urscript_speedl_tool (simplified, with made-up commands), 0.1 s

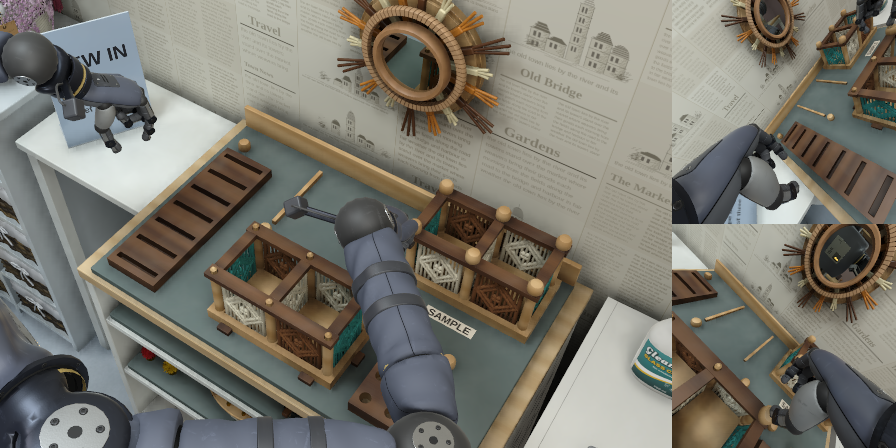R 68 965 754, 0 100 -1, 37 1 93, 20, tips 14 22 124, 15 72 125, 7 43 74, -10 40 66, -21 39 60. L -317 912 952, 1 100 1, -85 1 -53, 21, tips 15 -22 125, 15 -72 126, 6 -43 74, -10 -40 66, -21 -39 60. Base. Camera 1931, 1 76 65, 100 -1 0

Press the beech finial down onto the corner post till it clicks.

right: speedl(in_tool([0.005, -0.003, -0.090, 0.00, 0.00, 0.00]), a=5)
right: rq_move(190)
right: set_thumb([0.000, 0.000, 0.000])
right: set_index([0.000, 0.000, 0.000])
right: set_middle([0.000, 0.000, 0.000])
right: set_ring([0.000, 0.000, 0.000])
right: set_little([0.000, 0.000, 0.000])
left: speedl(in_tool([0.000, 0.000, 0.000, 0.00, 0.00, 0.00]), a=5)
left: rq_move(200)
left: set_thumb([0.000, 0.000, 0.000])
left: set_index([0.000, 0.000, 0.000])
left: set_middle([0.000, 0.000, 0.000])
left: set_ring([0.000, 0.000, 0.000])
left: set_little([0.000, 0.000, 0.000])
set_base([0.000, 0.000, 0.00])
